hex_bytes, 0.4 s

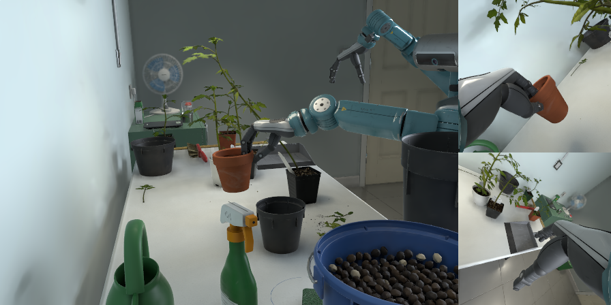R 426 132 1543, 0 100 0, -77 0 64, 96, tips 15 -12 123, 21 106 124, 4 106 125. L 49 279 1056, -48 87 11, 85 49 -19, 4, tips 14 -35 124, 21 -54 125, 4 -55 126. Camera 484, -1 24 97, 100 4 0

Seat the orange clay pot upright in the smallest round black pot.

8008008008008008000008008008008008008008008008006DB94162283366053DFFF800800800800800800800800800
